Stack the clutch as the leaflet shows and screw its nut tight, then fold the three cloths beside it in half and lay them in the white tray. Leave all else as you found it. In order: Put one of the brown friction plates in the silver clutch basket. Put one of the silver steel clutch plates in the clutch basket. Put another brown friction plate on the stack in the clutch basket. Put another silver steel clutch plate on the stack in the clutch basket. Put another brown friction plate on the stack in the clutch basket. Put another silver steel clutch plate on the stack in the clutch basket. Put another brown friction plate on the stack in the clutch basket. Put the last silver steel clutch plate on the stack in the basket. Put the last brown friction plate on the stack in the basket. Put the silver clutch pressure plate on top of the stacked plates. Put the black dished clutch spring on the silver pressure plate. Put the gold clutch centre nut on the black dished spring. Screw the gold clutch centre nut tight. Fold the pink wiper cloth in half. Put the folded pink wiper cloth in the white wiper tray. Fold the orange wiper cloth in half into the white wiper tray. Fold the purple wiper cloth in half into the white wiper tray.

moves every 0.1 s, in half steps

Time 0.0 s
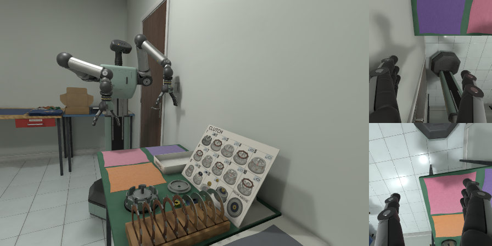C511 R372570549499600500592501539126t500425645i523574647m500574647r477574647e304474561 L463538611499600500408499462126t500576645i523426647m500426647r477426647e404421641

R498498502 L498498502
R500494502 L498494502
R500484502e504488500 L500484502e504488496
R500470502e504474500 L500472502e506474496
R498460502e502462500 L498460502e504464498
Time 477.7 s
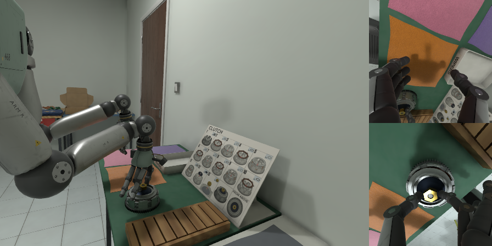C511 R460597414499600501465500406032t500475645i523601630m500524647r477597634e424551339 L432583480518598509571480567086t500552645i523450646m500449646r477449647e356558421

Rt500497500m500503500r500506495
R498498498r500503498
Rr500504496
hold
R500498498500478500500
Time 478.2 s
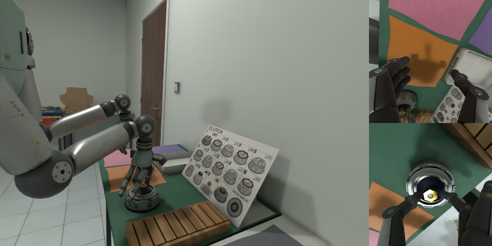C511 R460597414499600501465500406037t500472645i523603629m500527647r477601630e424551339 L432583480518598509571480567086t500552645i523450646m500449646r477449647e356558421

R500498498500442500500
R498500498500418500500
R498500498502410500500
R498498498502408500500
R498498498500410500500
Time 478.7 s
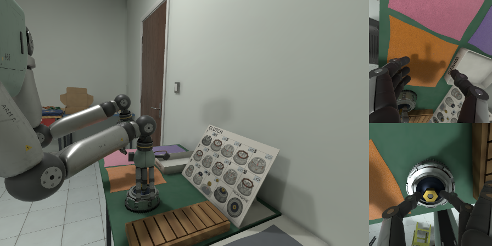C511 R460597414499600500536501407038t500472645i523603629m500527647r477602629e419553339 L432583480518598509571480567086t500552645i523450646m500449646r477449647e356558421

R498498498500410500500
R500498498502408500500
R500498498502410500500
R498498498502410500500
R498498498500410500500
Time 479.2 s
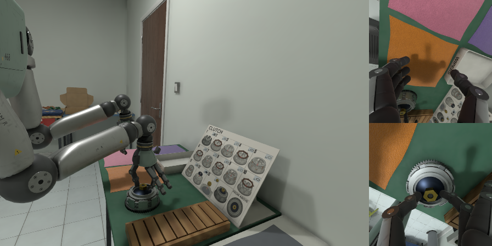C511 R461597414499600500595501468038t500472645i523603629m500527647r477602629e414554339 L432583480518598509571480567086t500552645i523450646m500449646r477449647e356558421

R498500498500410500500
R500498498502410500500
R500498498502410500500
R498498498500408500500
R498498498500410500500
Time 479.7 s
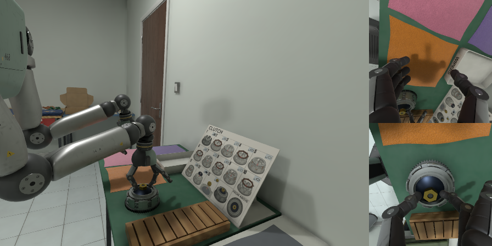C511 R461597414500600499585501552038t500472645i523603629m500527647r477602629e411555341 L432583480518598509571480567086t500552645i523450646m500449646r477449647e356558421

R500498498500410500500e498500504
R500498498500408500500
R500498498502410500500e502500500
R498498498502410500500
R500500498500408500500e502498500
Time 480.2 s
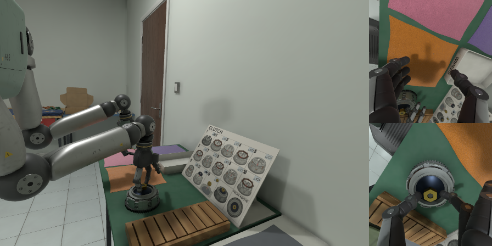C511 R461597414501600500516500599038t500472645i523603629m500527647r477602629e410555341 L432583480518598509571480567086t500552645i523450646m500449646r477449647e356558421

R500498498500408500500e506498500
R500498498500410500500
R498498498500408500500e502500500
R498498498500428500500
R500498498500468500500
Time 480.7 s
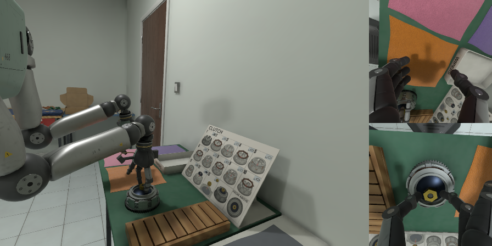C511 R461597414501600500439501579038t500472645i523603629m500527647r477602629e410555341 L432583480518598509571480567086t500552645i523450646m500449646r477449647e356558421

hold
hold
hold
R500500498500496500500t500504500m500496500
R500500498500492500500t500505500m500494500
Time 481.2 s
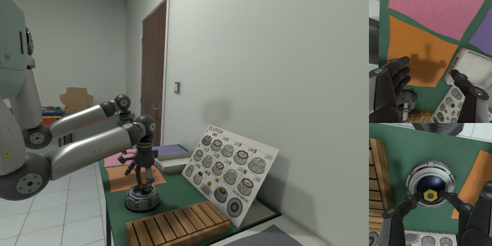C511 R461597414501600499435501576035t500473645i523603629m500526647r477602629e410555341 L432583480518598509571480567086t500552645i523450646m500449646r477449647e356558421

R498498498t500505500
Rt500505500m500494500
Rt500505500m500494500
Rt500505500m500494500
Rt500501500m500497499
Rt500504499i500499501m500492497r500498502
Rt500508497i500496504m500487495r500496504
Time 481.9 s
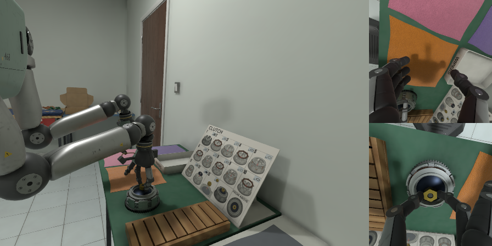C511 R461597414501600500434501575024t500478645i523602629m500520647r477602629e410555341 L432583480518598509571480567086t500552645i523450646m500449646r477449647e356558421

Rt500510496i500492506m500484494r500494505
R500498498502506500500i500493506r500494505
R500498498500538500500t500510497i500494505m500484494r500494505
R498498498500572498500i500493505r500494505
R498498498500588498500r500493505
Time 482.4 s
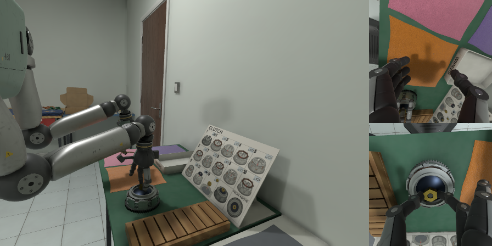C511 R461597414501600500458501591022t500479645i523594637m500519647r477595636e411555340 L432583480518598509571480567086t500552645i523450646m500449646r477449647e356558421

R498498498500592500500
R498498498500592500500i500495503
R498498498500590500500i500495503r500496502
R498498498500592500500i500495503r500495503
R498498498500592500500
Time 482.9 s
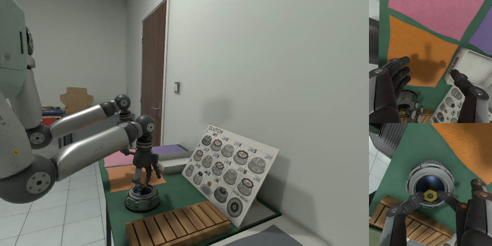C511 R461597414500600499543501590022t500479645i523585642m500519647r477587641e415554339 L432583480518598509571480567086t500552645i523450646m500449646r477449647e356558421

R498498498500590500500i500497501r500495503
R498498500500590500500
R498498500500592500500i500498501r500498501
R498498500500590500500i500496502
R498498500500590500500e526490507
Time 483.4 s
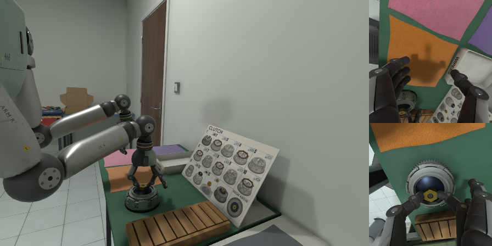C511 R461597414499600499597501525022t500479645i523582644m500519647r477582644e419553339 L432583480518598509571480567086t500552645i523450646m500449646r477449647e356558421

R498496500500590500500
R498496500500592500500
R498498500500590500500
R498496500498590500500
R498496502498590500500
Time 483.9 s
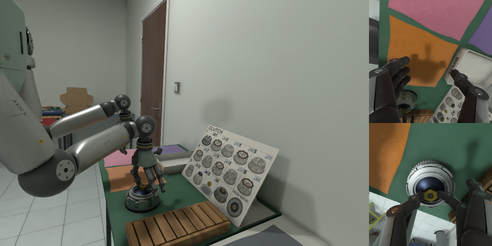C511 R460597414499600500582501442022t500479645i523579645m500519647r477582644e426550340 L432583480518598509571480567086t500552645i523450646m500449646r477449647e356558421

R500498502500590500500e510492508
R498498500500590500500e500498504
R500496500500592500500e496500502
R500498500500590500500e496500502
R500498500500590498500e500500502
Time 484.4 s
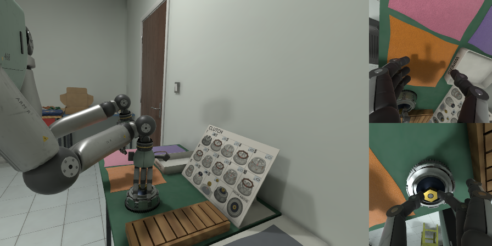C511 R460598414499600500508501400022t500480645i523579645m500519647r477582644e427550341 L432583480518598509571480567086t500552645i523450646m500449646r477449647e356558421

R500496500500584498500
R500496500500552500500e500498504
hold
hold
hold
Rt500505499m500492498
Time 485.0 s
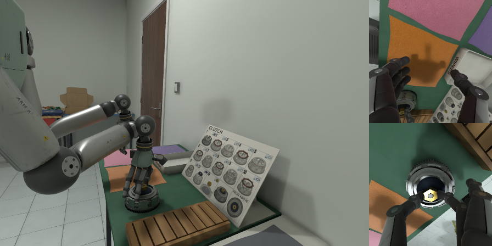C511 R460598414499600500468500405023t500480645i523579645m500520647r477582644e427550341 L432583480518598509571480567086t500552645i523450646m500449646r477449647e356558421

Rt500501500m500499500
Rt500499500m500501500
hold
Rt500498499m500500499
Rt500498500
Rt500495500i500502499m500504499r500501499
Rt500494500i500512493m500506499r500511493
Ri500516490r500515490
Ri500516489m500502500
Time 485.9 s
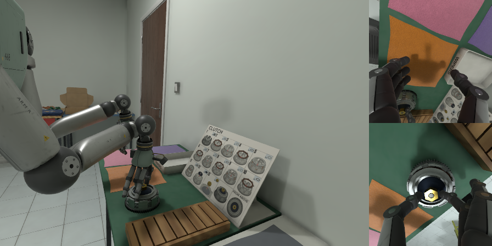C511 R461597414499600500468500405035t500474645i523587640m500527646r477590639e427550341 L432583480518598509571480567086t500552645i523450646m500449646r477449647e356558421

Ri500512491r500511492
Ri500508494r500508494
R498500498500478500500
R498500498500438500500i500503498r500502498
R498498498502410500500i500503498r500501499
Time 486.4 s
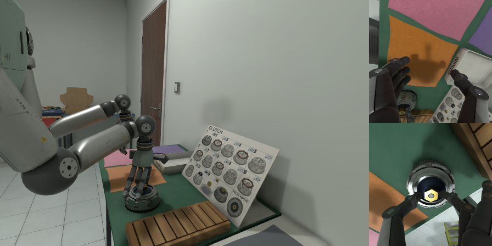C511 R460598414499600500490500400037t500472645i523600631m500527646r477602630e426550340 L432583480518598509571480567086t500552645i523450646m500449646r477449647e356558421

R500498498502402500500
R500498498500402500500r500503498
R500498498500402500500
R498498498502400500500r500501499
R498498498502402500500
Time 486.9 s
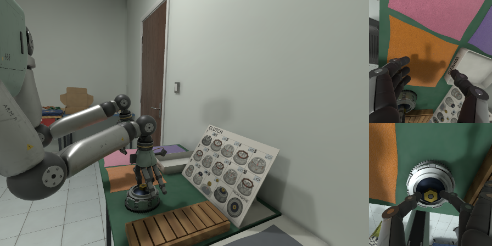C511 R461597415499600500575501434037t500472645i523603629m500527646r477602629e419553339 L432583480518598509571480567086t500552645i523450646m500449646r477449647e356558421

R498500498500402500500
R500498498500400500500
R500498498502400500500
R498498498502402500500
R498498498500402500500
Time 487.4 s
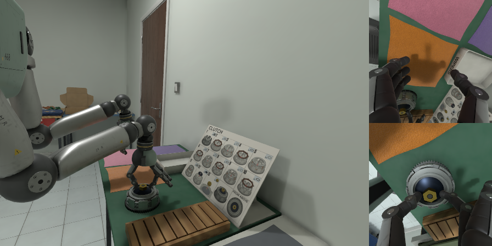C511 R461597414500600499597501523037t500472645i523603629m500527646r477602629e414554339 L432583480518598509571480567086t500552645i523450646m500449646r477449647e356558421

R498500498500400500500
R500500498502402500500
R500498498502402500500
R498498498500400500500e494500506
R498498498500402500500
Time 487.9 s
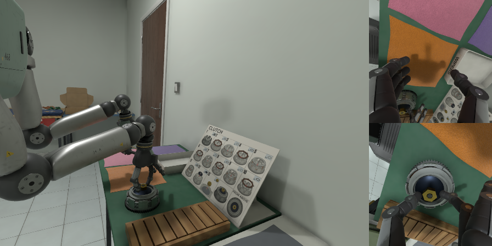C511 R461597414501600499538500593037t500472645i523603629m500527646r477602629e411555341 L432583480518598509571480567086t500552645i523450646m500449646r477449647e356558421

R500498498500402500500e502498502
R500498498500402500500
R500498498500400500500e502500500
R498498498500400500500e504500500
R500498498500424500500
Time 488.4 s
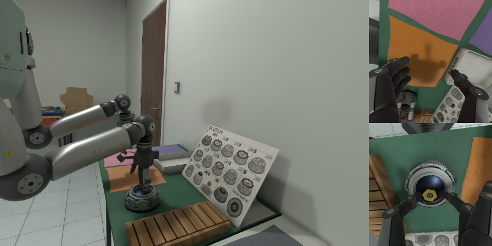C511 R461597414501600499446501584037t500472645i523603629m500527646r477602629e410555341 L432583480518598509571480567086t500552645i523450646m500449646r477449647e356558421

R500500498500464500500
hold
hold
hold
R500498498502498500500t500503500m500497500
Rt500505500m500495500
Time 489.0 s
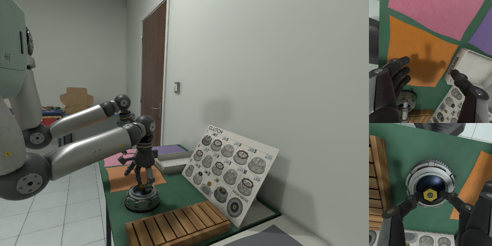C511 R461597414501600500433501574036t500472645i523603629m500526646r477602629e410555341 L432583480518598509571480567086t500552645i523450646m500449646r477449647e356558421

R498498498500498500500
Rt500505500m500495500
Rt500504500m500495500
Rt500504500
Rt500499500m500495500
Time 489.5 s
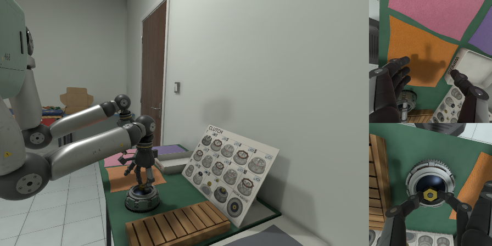C511 R461597414501600500432501574025t500477645i523603629m500520647r477602629e410555341 L432583480518598509571480567086t500552645i523450646m500449646r477449647e356558421

Rt500503499m500495498
Rt500506498i500497503m500490497r500496503
Rt500510497i500493506m500486495r500494505
R500498496500506500500i500492506r500494505
R500498496500540500500t500510497i500493506m500486495r500494505
R500498498500574500500i500494505r500494505
R500498498502590500500i500493504r500493505e519500489
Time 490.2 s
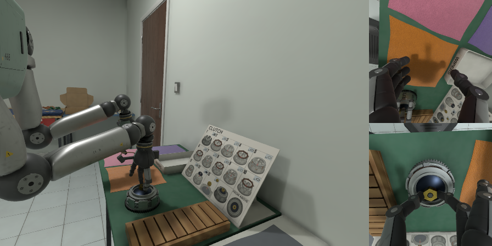C511 R461597414501600500457501590022t500479645i523594636m500519646r477595636e411555341 L432583480518598509571480567086t500552645i523450646m500449646r477449647e356558421

R498498498502590500500r500493505
R498498498500590500500
R498498498500592500500r500496503
R498496500500590498500
R498496500500590498500i500505497r500499500
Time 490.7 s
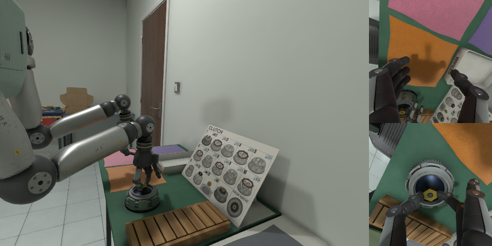C511 R461597414501600500541500591022t500479645i523584643m500518646r477587641e416554338 L432583480518598509571480567086t500552645i523450646m500449646r477449647e356558421

R498496500502590500500r500501499
R500496500502592500500
R500496500502590500500
R500496502502590500500
R500496502500592500500
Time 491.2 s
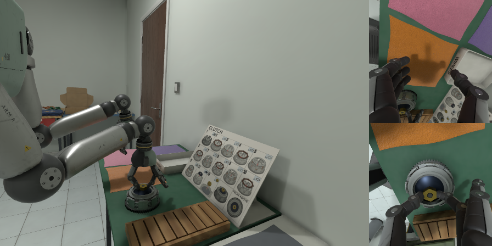C511 R461598414501600500596499527022t500479645i523588640m500518646r477584643e420553338 L432583480518598509571480567086t500552645i523450646m500449646r477449647e356558421

R500496502500590498500
R500496502502590498500
R500496502502592500500
R502496502500592500500e529484515
R502496502500592500500
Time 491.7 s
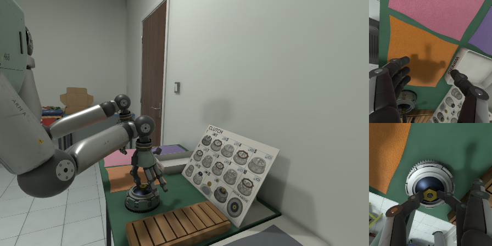C511 R460598414501600500583499444022t500479645i523589640m500518646r477584643e426550340 L432583480518598509571480567086t500552645i523450646m500449646r477449647e356558421

R502494502502590498500e510492508
R502494502502592498500e500498504
R502496502500592500500e500498506
R502496502500590500500e502498506
R504494502502592500500e500498504
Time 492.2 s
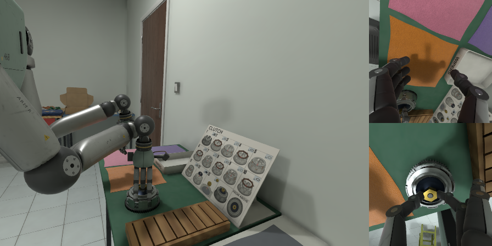C511 R460598414501600499511499401022t500479645i523589640m500519647r477584643e428550340 L432583480518598509571480567086t500552645i523450646m500449646r477449647e356558421

R504494500502586498500e500498504
R502496500500552498500
hold
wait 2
Rt500504499m500492498r500502499
Rt500501500m500499500r500501500
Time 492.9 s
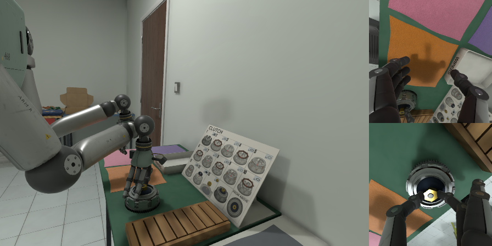C511 R460598414501600499469500405022t500479645i523589640m500519647r477584643e428549341 L432583480518598509571480567086t500552645i523450646m500449646r477449647e356558421

Rt500499500m500501500
hold
Rt500499500m500500499r500499500
Rt500498500i500501499m500501500r500501500
Rt500495500i500503498m500504500r500504498
Rt500494500i500508494m500506499r500511493
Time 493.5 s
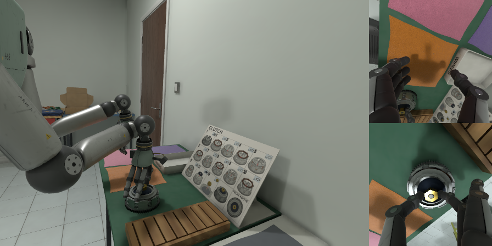C511 R461597414501600499470500405028t500477645i523588641m500523647r477586642e428549341 L432583480518598509571480567086t500552645i523450646m500449646r477449647e356558421

Ri500508494m500504499r500510493
Rr500506495
Ri500510492r500509493
Rr500509493
R500498498500478500500
